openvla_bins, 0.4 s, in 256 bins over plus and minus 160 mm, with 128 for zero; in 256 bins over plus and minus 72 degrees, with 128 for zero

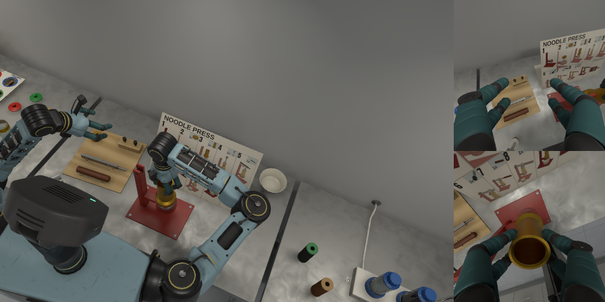R -208 112 1131, -12 56 82, 68 65 -34, 35, tips 19 -25 130, 19 26 131, -19 26 130, -19 -26 130. L -419 -88 1087, 33 -4 94, 78 57 -25, 62, tips 19 39 131, 19 -39 131, -19 -40 131, -19 40 131. Base. Camera 1281, 13 -55 -82

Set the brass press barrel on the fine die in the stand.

127 135 141 128 128 128 48 128 128 128 128 128 128 128 128 128 128 128 128 128 128 128 128 128 128 142 128 128 128 128 128 128 128 128 128 128 128 128 128 128 128
